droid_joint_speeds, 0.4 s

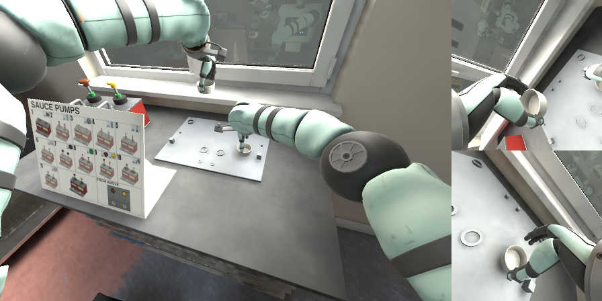R joints 114 3 -120 35 118 -55 76, 684 86 60, 0 1 -100, 100 1 0, 67, tips 13 -1 104, 20 79 105, 5 79 105. L joints 129 52 -110 67 116 -72 55, 691 208 272, 1 20 -98, -100 6 0, 47, tips 13 -7 104, 20 -66 105, 6 -67 105. Torso joints 183. Base. Head 13 31. Camera 189 22 486, 71 19 -68, 22 -97 -5

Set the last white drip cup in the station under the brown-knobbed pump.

[0.01, 0.02, -0.01, 0.04, -0.01, 0.01, 0.02, 0.17, 0.000, 0.000, 0.000, 0.000, 0.000, 0.000, 0.000, 0.000, 0.000, 0.00, -0.01, 0.00, -0.01, 0.00, 0.00, 0.00, 0.60, 0.000, 0.000, 0.000, 0.000, 0.000, 0.000, 0.000, 0.000, 0.000, 0.000, 0.000, 0.000, 0.000, 0.00, 0.00]
